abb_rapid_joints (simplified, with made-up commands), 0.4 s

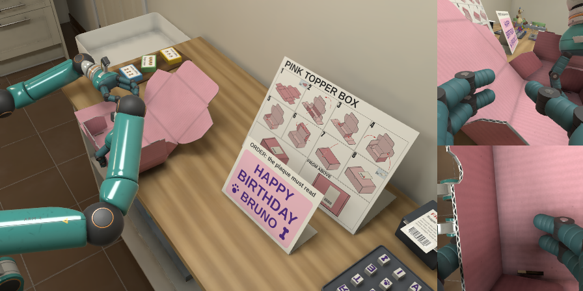R joints 91 44 -44 86 95 -99 65, 514 -61 30, -22 31 -93, 97 -4 -24, 50, tips 0 -33 145, 12 31 147, -12 37 145. L joints 65 38 -8 74 115 -66 29, 645 94 104, 22 -97 -9, -97 -23 10, 29, tips 0 24 146, 12 -23 146, -12 -23 147. Torso joints 389. Base. Camera 282 -934 912, 41 60 -69, 83 -56 0
T_ROB_R: MoveAbsJ [91.3,44.2,-44.4,86.1,94.8,-99.4,64.5], v10, fine, tool0;
T_ROB_R: g_MoveTo 50.0;
T_ROB_R: Set_thumb [0.0,-33.2,145.2];
T_ROB_R: Set_index [11.5,31.1,146.5];
T_ROB_R: Set_middle [-11.5,36.7,144.8];
T_ROB_L: MoveAbsJ [65.3,38.5,-8.2,73.7,114.7,-65.9,29.4], v10, fine, tool0;
T_ROB_L: g_MoveTo 29.5;
T_ROB_L: Set_thumb [0.0,23.7,145.6];
T_ROB_L: Set_index [11.5,-23.0,146.3];
T_ROB_L: Set_middle [-11.5,-22.8,146.5];
Set_torso [389.2];
Set_base [0.0,0.0,0.0];

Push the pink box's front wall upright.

T_ROB_R: MoveAbsJ [90.8,43.8,-44.7,85.3,94.9,-99.4,64.3], v20, fine, tool0;
T_ROB_R: g_MoveTo 52.1;
T_ROB_R: Set_thumb [0.0,-32.0,145.2];
T_ROB_R: Set_index [11.5,31.9,146.5];
T_ROB_R: Set_middle [-11.5,41.8,146.9];
T_ROB_L: MoveAbsJ [66.0,36.1,-9.2,71.5,113.7,-65.1,27.4], v60, fine, tool0;
T_ROB_L: g_MoveTo 29.9;
T_ROB_L: Set_thumb [0.0,23.6,145.2];
T_ROB_L: Set_index [11.5,-23.4,146.5];
T_ROB_L: Set_middle [-11.5,-23.2,146.7];
Set_base [0.0,0.1,0.0];
